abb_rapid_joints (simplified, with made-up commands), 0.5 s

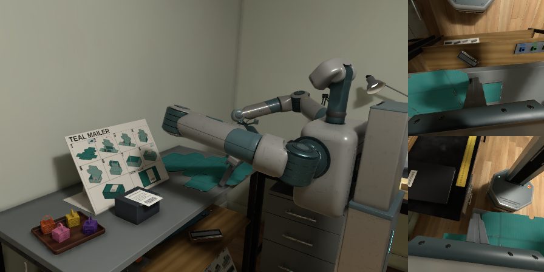R joints 106 45 -118 93 -66 94 -148, 538 -338 803, -42 -8 -91, -19 98 0, 0. L joints 100 14 -104 133 -110 91 -49, 479 27 802, 42 8 -91, -19 98 0, 0. Torso joints 542. Camera -250 1096 1369, 60 -75 -27, -77 -63 5
T_ROB_R: MoveAbsJ [105.8,44.7,-117.5,93.4,-66.0,94.5,-147.9], v10, fine, tool0;
T_ROB_R: g_MoveTo 0.0;
T_ROB_L: MoveAbsJ [100.5,13.9,-103.8,132.5,-109.7,91.0,-49.1], v10, fine, tool0;
T_ROB_L: g_MoveTo 0.0;
Set_torso [541.6];

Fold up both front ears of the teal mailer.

T_ROB_R: MoveAbsJ [105.5,44.2,-117.0,95.3,-66.0,93.7,-145.5], v30, fine, tool0;
T_ROB_L: MoveAbsJ [100.0,12.3,-103.7,130.0,-109.8,90.7,-49.9], v30, fine, tool0;
T_ROB_L: g_MoveTo 0.3;
